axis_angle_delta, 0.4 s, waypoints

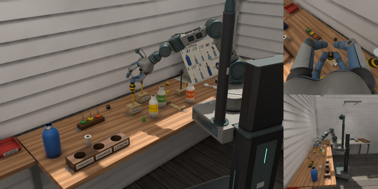R 448 431 240, 39 66 -64, 37 -75 -54, 32, tips 0 -26 157, 25 0 157, 0 25 158, -25 0 157. Base. Camera -1090 977 859, 85 -34 -41, -38 -92 -3

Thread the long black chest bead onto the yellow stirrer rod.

position: -0.5 -0.8 0.7; gripper: 3.7; thumb: 0.0 -0.2 0.0; index: 0.3 0.0 0.1; middle: 0.0 0.3 0.0; ring: -0.3 0.0 0.0
base: 0.0 0.0 0.0
